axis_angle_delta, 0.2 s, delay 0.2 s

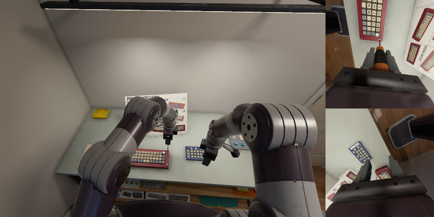R 357 -183 1111, -1 0 -100, -94 33 1, 50. L 490 1 1038, 0 0 -100, 100 -8 0, 30. Base. Head 4 45. Camera 24 4 1769, 70 4 -71, 6 -100 0

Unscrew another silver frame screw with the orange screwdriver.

right position: 0.0 0.0 0.0
left position: 0.0 0.0 -0.6; rotation: -0.01 0.00 -1.00 34.1; gripper: 0.0
base: 0.0 0.0 0.0
